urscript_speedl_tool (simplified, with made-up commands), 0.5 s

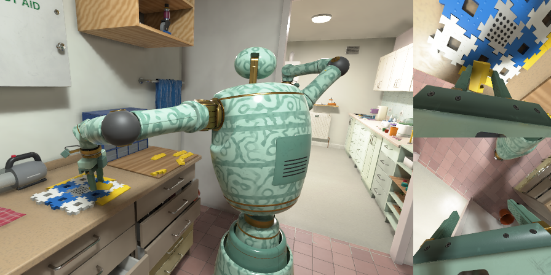R 481 117 1336, 0 100 0, -86 0 -51, 110. L -404 384 765, 1 99 13, 4 -13 99, 44. Base. Camera 445, 1 24 97, 100 -4 0

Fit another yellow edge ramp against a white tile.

right: speedl(in_tool([0.000, 0.000, 0.000, 0.00, 0.00, 0.00]), a=5)
right: rq_move(0)
left: speedl(in_tool([0.110, -0.177, -0.008, 0.00, -0.06, 0.59]), a=5)
left: rq_move(169)
set_base([0.000, 0.000, 0.000])
